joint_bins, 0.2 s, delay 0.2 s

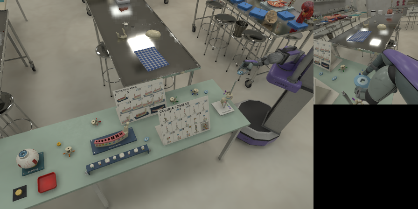R joints -74 110 38 -42 -75 111, 338 570 393, 25 65 -72, 93 -38 -2, 13, tips 17 21 122, 15 66 123, 7 33 75, -8 29 68, -17 31 60. Torso joints 606. Base. Camera 198 1932 1390, 36 -54 -76, -81 -58 3

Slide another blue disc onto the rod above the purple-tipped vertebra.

127 125 137 127 129 131 0 128 128 128 128 128 128 128 128 128 128 128 128 128 128 128 128 128 128 128
